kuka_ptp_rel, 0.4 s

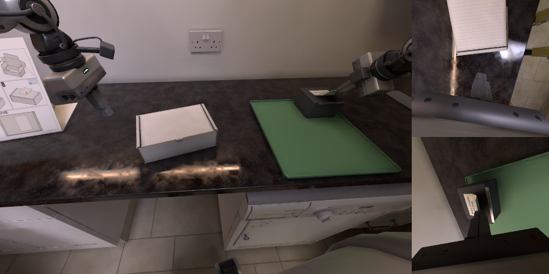R joints 124 94 -117 89 -97 63 -82, 454 -585 126, 56 -12 -82, -80 16 -58, 0. L joints 117 32 -116 84 -60 77 117, 504 144 148, 0 -14 -99, -96 29 -5, 0. Torso joints 416. Base. Head -15 46. Camera 118 -21 390, 67 -18 -72, -26 -96 0

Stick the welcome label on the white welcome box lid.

R: PTP_REL {A1 0.87, A2 -9.40, A3 4.16, A4 -10.79, A5 4.56, A6 5.23, A7 -2.95}
R: GRIP(0.4)
